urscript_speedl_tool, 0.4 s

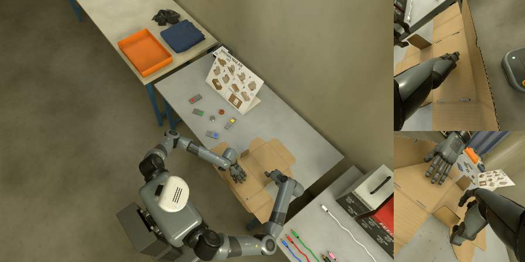R 417 1560 484, 6 98 17, -58 -10 81, 33, tips 17 13 110, 27 80 112, 6 44 75, -13 40 67. L 160 1608 551, -30 93 20, -79 -36 50, 28, tips 57 -103 74, 33 -142 96, 6 -154 100, -22 -144 97. Base. Camera 2438, -3 88 47, 100 3 0

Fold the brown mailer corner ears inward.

speedl(in_tool([0.013, 0.014, -0.001, -0.01, 0.01, -0.10]), a=5) # right
rq_move(167) # right
set_thumb([0.000, 0.000, 0.000]) # right
set_index([0.000, 0.000, 0.000]) # right
set_middle([0.000, 0.000, 0.000]) # right
set_ring([0.000, 0.000, 0.000]) # right
speedl(in_tool([0.033, 0.007, 0.003, 0.01, 0.03, -0.10]), a=5) # left
rq_move(184) # left
set_thumb([0.000, 0.000, 0.000]) # left
set_index([0.000, 0.000, 0.000]) # left
set_middle([0.000, 0.002, 0.003]) # left
set_ring([0.000, 0.000, 0.000]) # left
set_base([0.000, 0.000, 0.000])
